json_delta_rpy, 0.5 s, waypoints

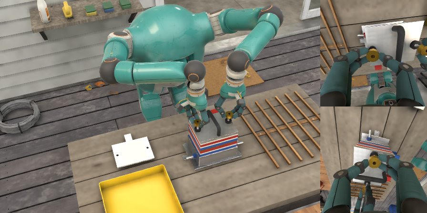R 559 -62 189, 0 6 -100, -96 -27 -2, 19, tips 0 -18 144, 12 18 146, -12 18 145. L 557 62 186, 0 -6 -100, -16 -98 6, 20, tips 0 19 145, 12 -20 147, -12 -18 146. Base. Camera 1437 -438 1146, -71 19 -68, 31 95 -5

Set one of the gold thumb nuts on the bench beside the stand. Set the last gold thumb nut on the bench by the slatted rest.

{"right": {"position": {"x": -12.4, "y": -25.3, "z": 16.2}, "rotation": {"roll": -0.1, "pitch": 0.1, "yaw": -0.6}, "grip": 0.03, "thumb": {"thumb_x": 0.0, "thumb_y": 19.0, "thumb_z": -8.0}, "index": {"index_x": 0.0, "index_y": -14.1, "index_z": -5.1}, "middle": {"middle_x": 0.0, "middle_y": -15.0, "middle_z": -5.0}}, "left": {"position": {"x": -25.1, "y": 13.1, "z": 17.4}, "rotation": {"roll": 0.5, "pitch": -0.6, "yaw": -10.5}, "grip": 0.04, "thumb": {"thumb_x": 0.0, "thumb_y": -11.9, "thumb_z": -5.0}, "index": {"index_x": 0.0, "index_y": 11.0, "index_z": -4.0}, "middle": {"middle_x": 0.0, "middle_y": 8.0, "middle_z": -3.0}}, "base": {"forward": 0.0, "left": 0.5, "turn_left": 0.0}}
